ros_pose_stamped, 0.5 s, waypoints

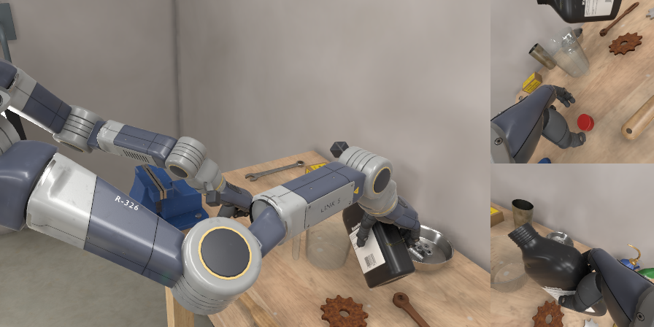R 725 -259 1052, 3 19 -98, 99 -13 0, 50, tips 16 9 125, 21 73 126, 4 74 125, -12 73 121, -28 72 110. L 552 -12 949, 0 1 -100, -98 17 0, 64, tips 15 -8 124, 24 -87 125, 6 -86 125, -10 -40 66, -21 -39 60. Camera 139 -725 1599, 44 75 -49, 87 -49 4
right_pose: {position: {x: 0.7255, y: -0.2591, z: 1.0516}, orientation: {x: -0.748, y: -0.657, z: -0.074, w: 0.063}}
right_gripper: {position: 0.0497}
right_thumb: {thumb_x: 0.0162, thumb_y: 0.0087, thumb_z: 0.1246}
right_index: {index_x: 0.0212, index_y: 0.0733, index_z: 0.1259}
right_middle: {middle_x: 0.0043, middle_y: 0.0735, middle_z: 0.1252}
right_ring: {ring_x: -0.0124, ring_y: 0.0731, ring_z: 0.1215}
right_little: {little_x: -0.0275, little_y: 0.0722, little_z: 0.1096}
left_pose: {position: {x: 0.5522, y: -0.0125, z: 0.9487}, orientation: {x: -0.643, y: 0.766, z: 0.002, w: 0.002}}
left_gripper: {position: 0.0638}
left_thumb: {thumb_x: 0.0152, thumb_y: -0.0075, thumb_z: 0.1243}
left_index: {index_x: 0.0237, index_y: -0.0868, index_z: 0.1254}
left_middle: {middle_x: 0.0058, middle_y: -0.0859, middle_z: 0.1253}
left_ring: {ring_x: -0.0100, ring_y: -0.0404, ring_z: 0.0662}
left_little: {little_x: -0.0215, little_y: -0.0388, little_z: 0.0596}

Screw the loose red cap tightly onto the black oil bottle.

right_pose: {position: {x: 0.7251, y: -0.2596, z: 1.0541}, orientation: {x: -0.748, y: -0.657, z: -0.075, w: 0.062}}
right_gripper: {position: 0.0348}
right_thumb: {thumb_x: 0.0187, thumb_y: 0.0494, thumb_z: 0.1153}
right_index: {index_x: 0.0205, index_y: 0.0507, index_z: 0.1197}
right_middle: {middle_x: 0.0041, middle_y: 0.0631, middle_z: 0.1224}
right_ring: {ring_x: -0.0127, ring_y: 0.0688, ring_z: 0.1205}
right_little: {little_x: -0.0269, little_y: 0.0718, little_z: 0.1095}
left_pose: {position: {x: 0.5517, y: -0.0122, z: 0.9487}, orientation: {x: -0.643, y: 0.766, z: 0.001, w: 0.002}}
left_gripper: {position: 0.0637}
left_thumb: {thumb_x: 0.0153, thumb_y: -0.0073, thumb_z: 0.1243}
left_index: {index_x: 0.0236, index_y: -0.0869, index_z: 0.1254}
left_middle: {middle_x: 0.0058, middle_y: -0.0861, middle_z: 0.1253}
left_ring: {ring_x: -0.0100, ring_y: -0.0408, ring_z: 0.0662}
left_little: {little_x: -0.0211, little_y: -0.0388, little_z: 0.0599}
